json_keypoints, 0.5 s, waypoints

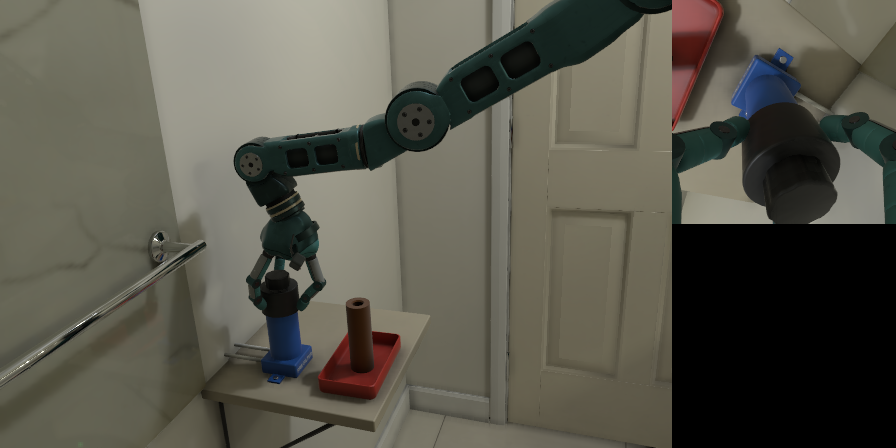R 616 83 140, 26 1 -97, 96 6 26, 61, tips 0 -38 152, 34 20 152, -34 20 152. Base. Camera 124 935 618, 38 -86 -34, -92 -38 -8
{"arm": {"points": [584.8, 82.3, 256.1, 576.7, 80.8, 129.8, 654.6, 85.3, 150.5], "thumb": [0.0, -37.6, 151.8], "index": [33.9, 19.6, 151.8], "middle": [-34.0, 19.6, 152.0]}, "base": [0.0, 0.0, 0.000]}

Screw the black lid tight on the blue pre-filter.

{"arm": {"points": [602.6, 110.8, 256.9, 602.1, 111.1, 132.5, 633.4, 55.7, 149.7], "thumb": [0.0, -15.8, 144.3], "index": [6.9, 3.6, 140.8], "middle": [-5.9, 3.6, 140.4]}, "base": [-0.1, 0.0, 0.000]}
